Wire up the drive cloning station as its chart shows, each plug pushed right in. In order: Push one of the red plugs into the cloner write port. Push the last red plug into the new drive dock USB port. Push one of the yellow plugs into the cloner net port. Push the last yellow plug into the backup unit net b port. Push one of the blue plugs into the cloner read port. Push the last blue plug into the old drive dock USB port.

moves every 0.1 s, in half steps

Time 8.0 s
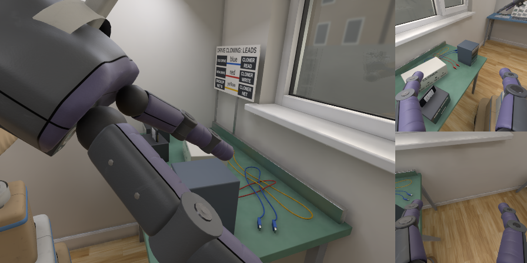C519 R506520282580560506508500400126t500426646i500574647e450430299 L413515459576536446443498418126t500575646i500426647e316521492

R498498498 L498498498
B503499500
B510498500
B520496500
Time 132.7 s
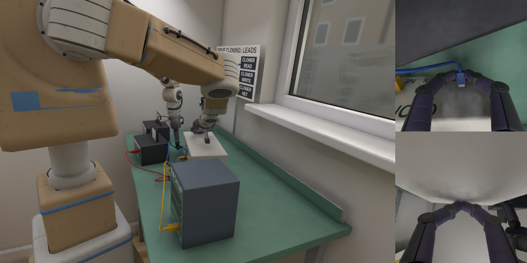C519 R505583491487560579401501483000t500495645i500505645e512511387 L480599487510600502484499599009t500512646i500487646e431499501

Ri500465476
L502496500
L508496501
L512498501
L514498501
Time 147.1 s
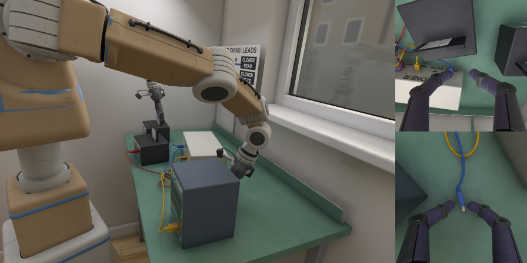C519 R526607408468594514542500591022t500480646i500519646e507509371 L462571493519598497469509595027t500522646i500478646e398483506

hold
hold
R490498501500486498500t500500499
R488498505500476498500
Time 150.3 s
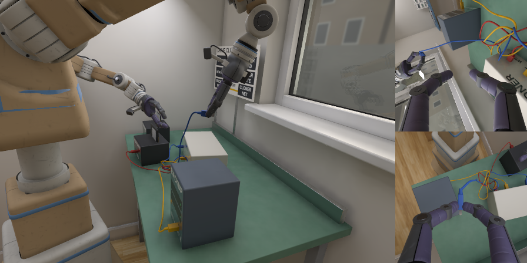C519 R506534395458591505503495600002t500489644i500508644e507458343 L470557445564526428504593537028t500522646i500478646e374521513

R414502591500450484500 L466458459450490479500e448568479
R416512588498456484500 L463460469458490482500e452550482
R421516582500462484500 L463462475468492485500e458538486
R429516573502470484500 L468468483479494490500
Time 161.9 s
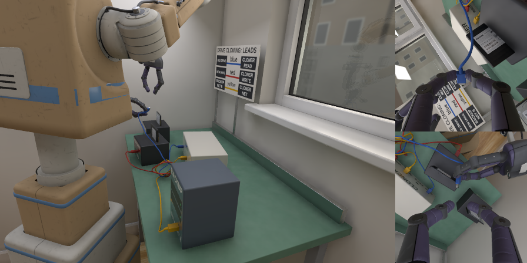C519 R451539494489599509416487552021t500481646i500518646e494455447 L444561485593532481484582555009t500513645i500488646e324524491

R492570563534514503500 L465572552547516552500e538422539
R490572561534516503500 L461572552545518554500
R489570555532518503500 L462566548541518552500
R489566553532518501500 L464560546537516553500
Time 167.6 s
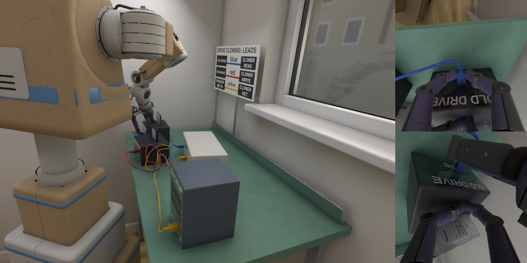C519 R441586531502578563432455558000t500501642i500510647e476498461 L427599527528595510468499595009t500513645i500488646e368506490

Rt500516490 L514496501
L514494501
L514494501
hold
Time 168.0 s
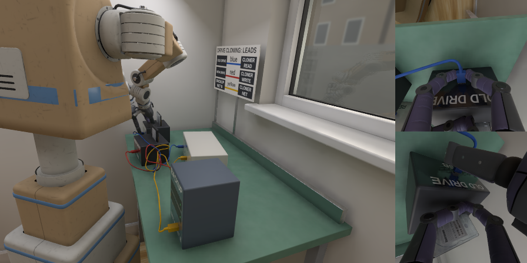C519 R441586531502577563432455558000t500501641i500510647e476498461 L428599527528595510468499595009t500513645i500487646e371507488

L512494501
hold
L512494501
Ri500460474
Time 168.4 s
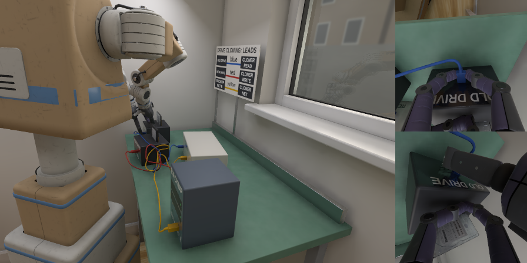C519 R441586531502577563432455558000t500501641i500510647e476498461 L429599527528595510468499595009t500513645i500487646e372507486

hold
hold
Rt500512492i500464477 L504496498t500488495i500520491
R497510492t500498499i500482489 L500496496t500501500i500501500
R499492492t500482504i500504498 L493482495t500502500i500498500
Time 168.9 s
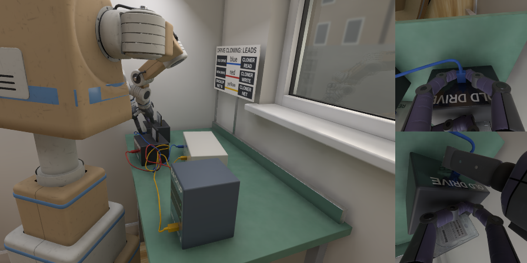C519 R441586531502577563432455558000t500501641i500509647e476498461 L429599527528595510468499595011t500514645i500487646e372507487

R501470492t500478505i500512500 L489466493t500504500i500496500
R501454492496502502500t500480505 L487448493t500506500i500493500
R497448488497502508500t500488502 L485440491i500493500
R494450484498502516500t500496501 L485432489500500498500i500495500
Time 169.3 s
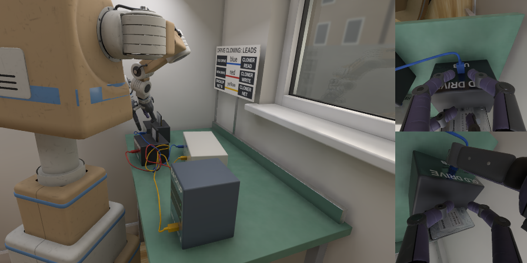C519 R441578530500579561434454559024t500479646i500520647e479492461 L427590527529595511468499595023t500520645i500481646e364500493

R497452486498502518500i500502500e535472493 L485430491499500494500
R499458490499500514500e530472495 L485436493499500492500t500501500i500499500
R499466492501498508500 L487446495497500492500
R502472496502496500500 L491458495497500494500
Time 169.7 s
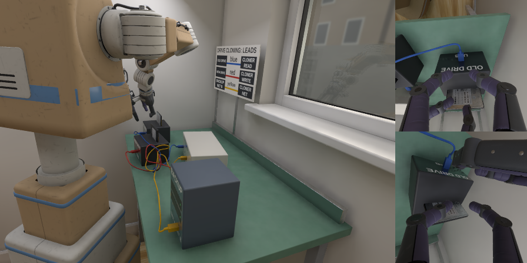C519 R440570528492579561439448560027t500477646i500521647e486487459 L425577526533594511468500595027t500522645i500478646e354492497

R504480500503494494500 L494468497500500498500
R504486500503494492500 L498478496
R504490500503496492500 L498484496502502500500
L498490496
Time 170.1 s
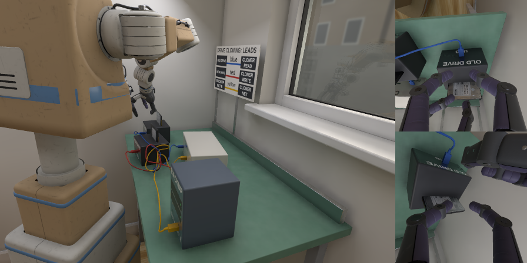C519 R441567528494578562434450556027t500477646i500522647e486484459 L424572526535593512468500595027t500522645i500478646e352489498

hold
hold
hold
hold
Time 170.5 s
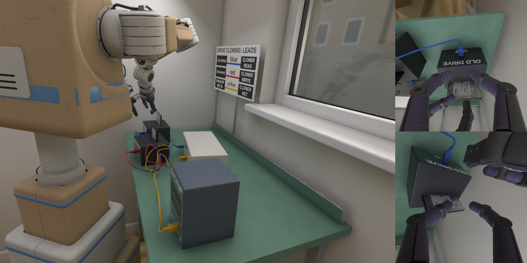C519 R441567528495578563433450556027t500477646i500522647e486484459 L424572526535593512468500595027t500522645i500478646e352489498

hold
hold
hold
hold
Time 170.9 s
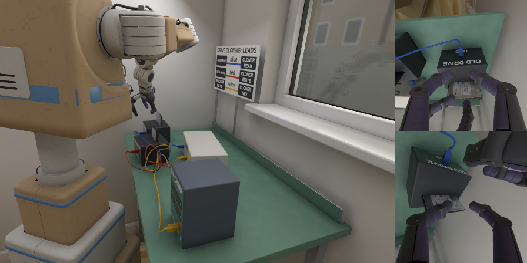C519 R441567528495578563433450556027t500477646i500522647e486484459 L424572526535593512468500595027t500522645i500478646e352489498

done
